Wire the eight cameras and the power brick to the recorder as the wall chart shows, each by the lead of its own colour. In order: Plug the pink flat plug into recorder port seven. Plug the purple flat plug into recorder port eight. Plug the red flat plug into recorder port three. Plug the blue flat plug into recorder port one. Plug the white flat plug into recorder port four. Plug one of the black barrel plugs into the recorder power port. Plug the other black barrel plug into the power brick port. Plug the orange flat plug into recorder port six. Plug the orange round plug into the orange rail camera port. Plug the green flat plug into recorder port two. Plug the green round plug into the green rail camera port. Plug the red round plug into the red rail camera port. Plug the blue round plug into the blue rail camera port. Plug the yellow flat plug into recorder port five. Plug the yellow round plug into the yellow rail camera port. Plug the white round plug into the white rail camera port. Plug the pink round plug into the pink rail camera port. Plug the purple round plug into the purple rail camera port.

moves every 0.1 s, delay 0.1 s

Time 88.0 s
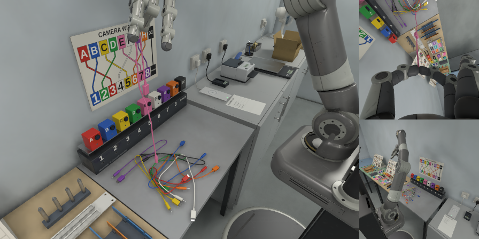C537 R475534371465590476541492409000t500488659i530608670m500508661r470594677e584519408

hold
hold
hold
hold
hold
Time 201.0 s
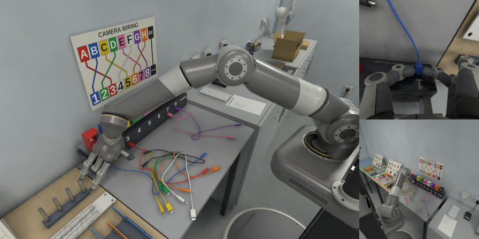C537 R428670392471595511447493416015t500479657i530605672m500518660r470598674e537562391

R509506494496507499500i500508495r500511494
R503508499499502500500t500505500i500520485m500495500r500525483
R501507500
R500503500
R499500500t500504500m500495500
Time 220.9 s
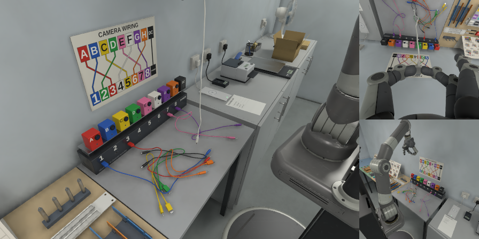C537 R507516416464592514449493414008t500482659i530595677m500514661r470595676e610507378

hold
hold
hold
hold
hold
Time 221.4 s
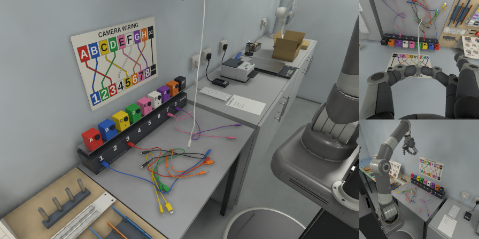C537 R507516416464592514449493414008t500482659i530595677m500514661r470595676e610507378

hold
hold
hold
hold
hold
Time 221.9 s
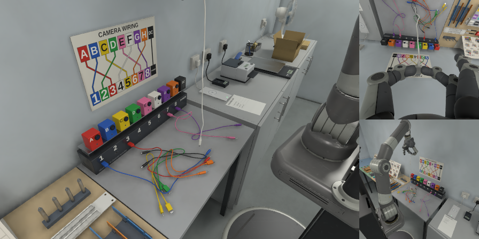C537 R507516416464592514449493414008t500482659i530595677m500514661r470595676e610507378

hold
hold
hold
R502500501
R507501503
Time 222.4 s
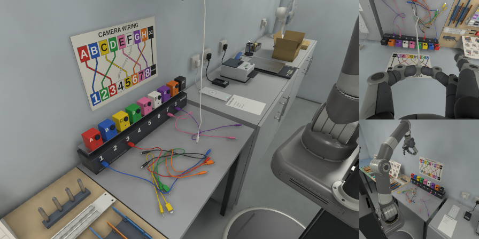C537 R508516416464592514449493414008t500482659i530595677m500514661r470595676e610507379

R513502504499501500500
R519502506499502499500
R521503507e524499520
R522503508499502499500
R524503508
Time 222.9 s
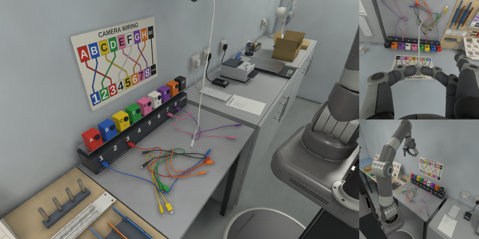C537 R517518420465593514446493416008t500482659i530595677m500514661r470595676e622506389

R524504508499501499500
R525504509500502499500
R525504508500502499500
R526504508499502499500
R526506509499502498500e521507517
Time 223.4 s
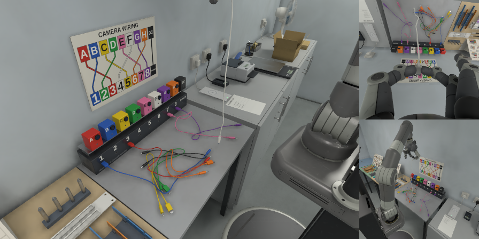C537 R531520424466593515444493418008t500482659i530595677m500514661r470595676e637509400

R525510509499502498500e521509519
R521515508
R518520507500501499500
R513523505
R507524503
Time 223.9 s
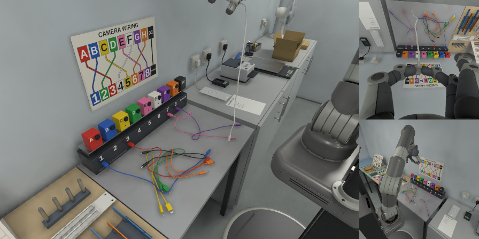C537 R543529429468593515442493419008t500482659i530595677m500514661r470595676e649515410

R502523503
R499522502
R495522502
R492521504499500499500
R488521505
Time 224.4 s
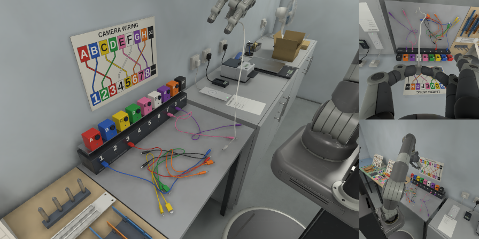C537 R541542430469594515442493419008t500482659i530595677m500514661r470595676e652517414

R485521505e495499502
R484522504
R483523505
R481525506499500500500
R479527507
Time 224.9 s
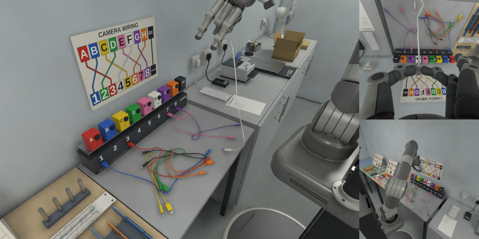C537 R532555433470594514441493419008t500482659i530595677m500514661r470595676e647516416

R478529506
R478529506500500500500
R476531507e480496501
R474534509500499500500e478496501
R474536510499499500500
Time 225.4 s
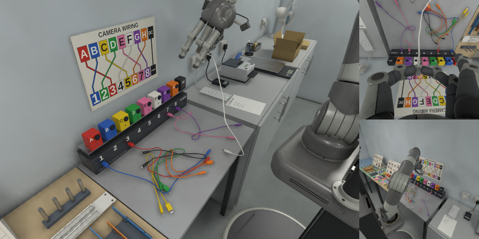C537 R519572437472595513442494419008t500482659i530595677m500514661r470595676e636514417

R474538511
R474539513500500500500
R474539513500500500500
R473540514e472509517
R473540515499500501500e472513521
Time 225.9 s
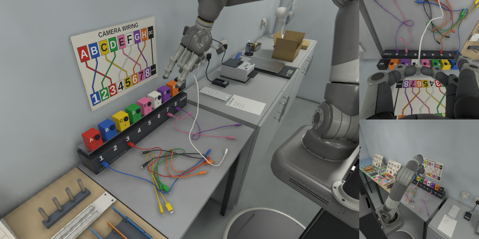C537 R504595444473596512441494419008t500482659i530595677m500514661r470595676e620517424

R474541512499500500500e471517525
R474543508500499500500
R475544501500498501500
R477543495500498501500
R480542491500498500500
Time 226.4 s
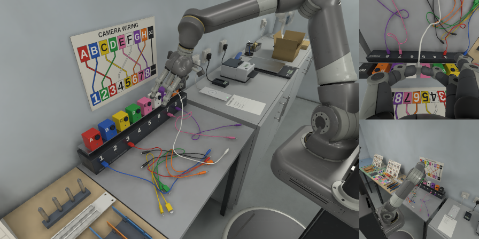C537 R490619446474596510443493418008t500482659i530595677m500514661r470595676e603527436

R481542489500497500500
R482541487500497500500e476519512
R483539486500498500500e476519511
R484537485500498501500
R486535484500497501500
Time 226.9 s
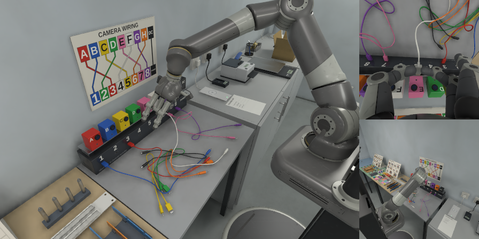C537 R480641439475597508446493416008t500482659i530595677m500514661r470595676e589537441

R487532484500497501500
R487530485
R488529487500498501500
R488527489500498500500
R487525493501498500500e481518502
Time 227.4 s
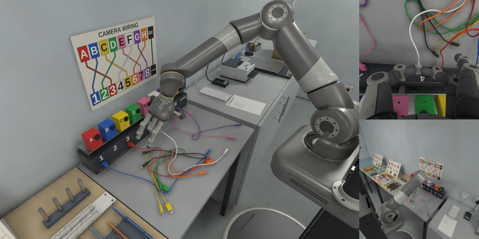C537 R473658431475596507450493414008t500482659i530595677m500514661r470595676e577545442

R486523496501498500500t500519487m500473482
R486520501501499500500
R487516504502499499500
R487511505503499498500
R489507506504500497500
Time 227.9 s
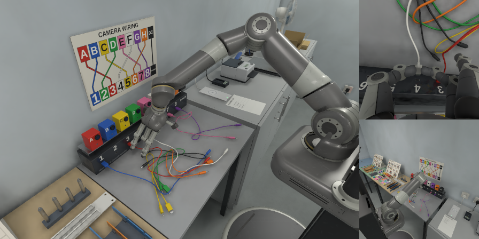C537 R465669432477597510452498412008t500482659i530595677m500514661r470595676e567554441

R493503504
hold
hold
hold
hold
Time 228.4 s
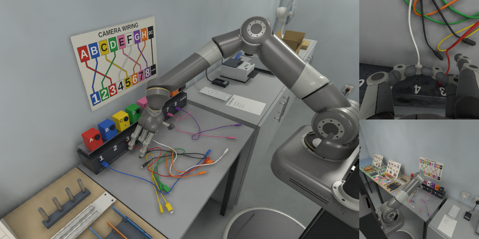C537 R464669433478597512452500412008t500482659i530595677m500514661r470595676e565555440

R494499503500500499500
R489498506500499498500
R490499505500499498500
R495499504
R497499504
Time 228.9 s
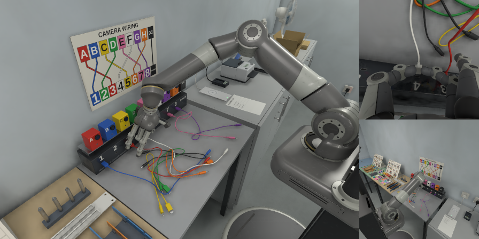C537 R460669435481597511452501412008t500482659i530595677m500514661r470595676e562558439

R496500503
R496500503
R496499503
R496499503
R496499503
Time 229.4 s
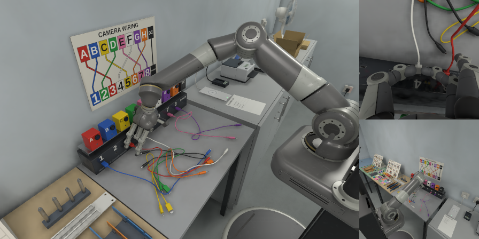C537 R459669436481598511453501412008t500482659i530595677m500514661r470595676e561560439

R495499504
R494499505
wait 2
Rt500515490m500479487
Rt500505497m500492496
Rt500499500m500501500
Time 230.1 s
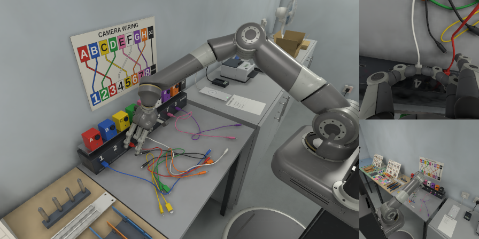C537 R458669436481598511453501412009t500482659i530595677m500514661r470595676e560560439

Rt500498500m500502500
Rt500496500m500504500
Rt500495500m500505500
hold
Rt500498500
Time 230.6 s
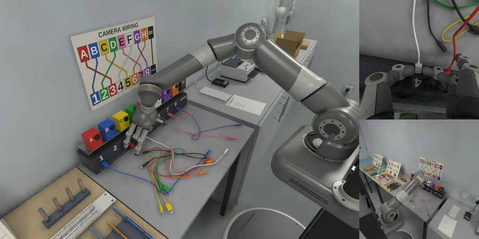C537 R458669437480597511455501411017t500477659i530595677m500518661r470595676e560560439

R499500502500504501500
R506502498497506505500
R514503494494508509500
R513504495495507507500e519494513
R507506496t500506499i500530480m500495499r500530481
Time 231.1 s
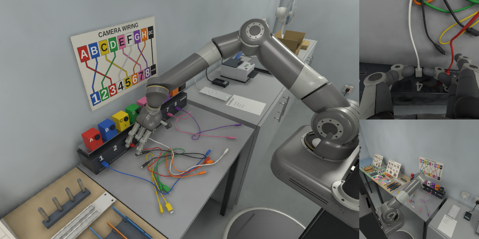C537 R462670435472596508448492415019t500477659i530595677m500519661r470595676e567557443

R501509497t500507499m500494499
R500507498
R500502500t500504500m500495500
R499500500t500503500m500495500
R497500500t500503500m500495500
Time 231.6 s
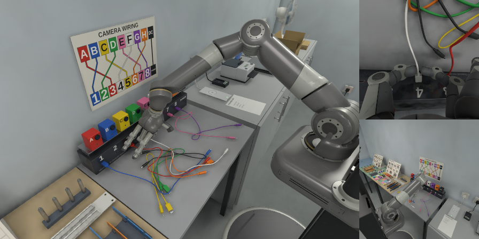C537 R462673434472596507448492415005t500484658i530624657m500512660r470625657e566559443

R496500500500499501500t500504500m500495500
R495499500t500500499m500499499
R494498501500498500500t500507496i500497503m500489494r500498502
R493498502t500513491i500493506m500479486r500494505
R492498503500498500500t500518489m500473481r500493506
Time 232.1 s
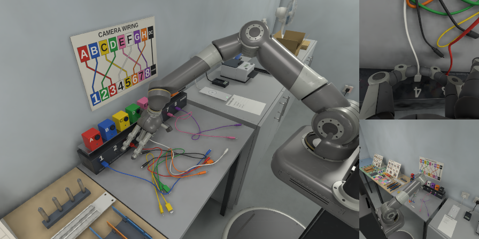C537 R460673434472596507449491414000t500485657i530623659m500508659r470623659e565560443

R491498503i500492506m500475482r500492506
R489498503500498501500i500492506r500492506
R490499503i500492506r500492506
R490498503501497501500i500492505r500492505
Ri500492505r500492505
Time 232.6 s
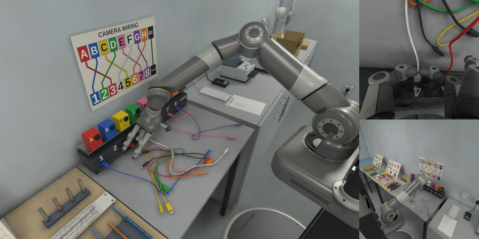C537 R460673434472596506451491413000t500486656i530611668m500507658r470611668e565561443

R490497503500498500500i500492505r500492505
Ri500492505r500492505
Ri500492505r500492505
R491498504i500495503m500477484r500494503
R494498503500499500500t500510495i500504498m500485490r500504498
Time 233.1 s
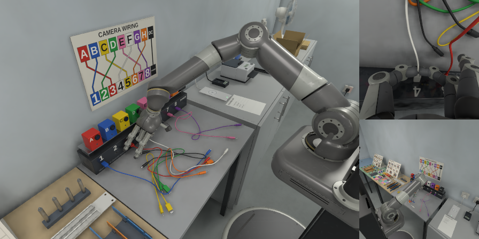C537 R459673434472596506451491413000t500486656i530599675m500507658r470600675e565561443

R497499502500500500500t500500499i500517489m500501497r500514491
R498499502500500500500t500492502i500519487m500512501r500523484
R500499501500500500500t500490502m500514501r500520485
R501499501500500500500t500490503i500513490m500514502
Rt500493502m500507502
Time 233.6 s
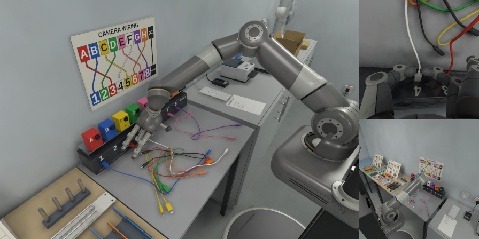C537 R460673434472596507449491414018t500478658i530619662m500520659r470622659e565560443

R501498499t500498500m500501500
R501496499500501500500r500501499
R502490499t500501500m500498500
R503485498500501500500t500501500m500499500
R504482497
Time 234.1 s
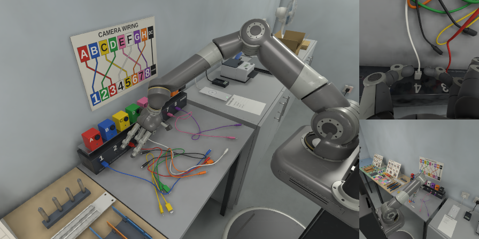C537 R460669434472596507448491415021t500476658i530624658m500521660r470624657e567557443

R505482496500501500500
R504488497
hold
hold
hold
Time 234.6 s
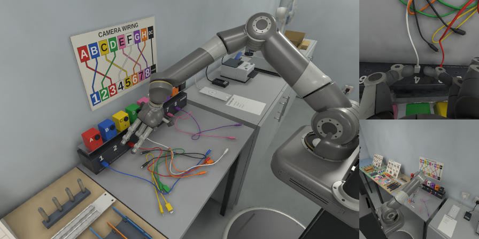C537 R462664433472596508447491415020t500477658i530624658m500521660r470624657e569553442

R500500500
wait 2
R503500500500501499500
R508499499500503499500e504497501
R516499498500507500500
R525500497500512499500
